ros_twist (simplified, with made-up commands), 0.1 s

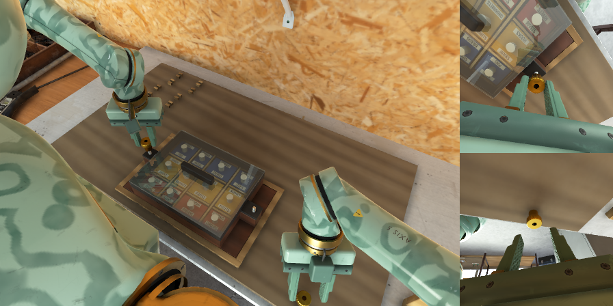R 299 -322 77, -38 -22 -90, 51 -86 0, 46. L 397 157 111, 0 0 -100, -55 84 1, 27. Base. Camera 114 -270 639, 53 34 -78, 54 -84 0

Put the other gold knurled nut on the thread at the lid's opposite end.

right_twist: {linear: {x: 0.000, y: 0.000, z: 0.000}, angular: {x: 0.00, y: 0.00, z: 0.00}}
right_gripper: {position: 0.046}
left_twist: {linear: {x: 0.003, y: 0.000, z: -0.028}, angular: {x: 0.00, y: 0.00, z: 0.00}}
left_gripper: {position: 0.020}
cmd_vel: {linear: {x: 0.000, y: 0.000}, angular: {z: 0.00}}
